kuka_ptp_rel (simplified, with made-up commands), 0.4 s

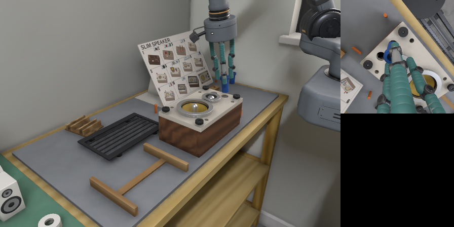R joints 36 -70 21 114 -23 64 111, 428 40 198, -10 -16 -98, -100 2 10, 36. Torso joints 857. Base. Camera 23 861 524, 55 -70 -47, -79 -62 0

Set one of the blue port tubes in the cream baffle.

PTP_REL {A1 -0.32, A2 0.11, A3 1.08, A4 -0.06, A5 0.46, A6 -0.76, A7 0.15}
GRIP(26.8)
